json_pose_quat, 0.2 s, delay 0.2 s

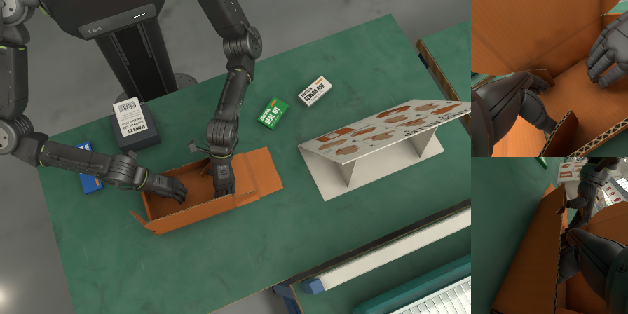R 510 -46 816, 27 -5 -96, 29 96 3, 39, tips 13 14 104, 18 65 106, 3 66 105, -10 66 102, -23 67 92. L 538 77 824, -3 -25 -97, -100 10 0, 81, tips 12 7 103, 18 -86 105, 3 -88 106, -11 -88 103, -23 -87 86. Base. Camera 801 36 1927, -28 12 -95, 38 93 0
{"right": {"position": [0.510, -0.046, 0.816], "rotation": [0.137, 0.149, 0.979, -0.004], "gripper": 0.039, "thumb": [0.013, 0.014, 0.104], "index": [0.018, 0.065, 0.106], "middle": [0.003, 0.066, 0.105], "ring": [-0.010, 0.066, 0.102], "little": [-0.023, 0.067, 0.092]}, "left": {"position": [0.538, 0.077, 0.824], "rotation": [0.097, 0.666, -0.734, 0.085], "gripper": 0.081, "thumb": [0.012, 0.007, 0.103], "index": [0.018, -0.086, 0.105], "middle": [0.003, -0.088, 0.106], "ring": [-0.011, -0.088, 0.103], "little": [-0.023, -0.087, 0.086]}, "base": [0.000, 0.000, 0.000]}

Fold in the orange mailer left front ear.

{"right": {"position": [0.510, -0.047, 0.798], "rotation": [0.132, 0.148, 0.980, -0.011], "gripper": 0.037, "thumb": [0.017, 0.022, 0.104], "index": [0.021, 0.079, 0.106]}, "left": {"position": [0.539, 0.059, 0.823], "rotation": [0.098, 0.667, -0.733, 0.086], "gripper": 0.080, "thumb": [0.015, 0.004, 0.103], "index": [0.018, -0.087, 0.105], "middle": [0.003, -0.088, 0.105]}, "base": [0.000, 0.000, -0.001]}
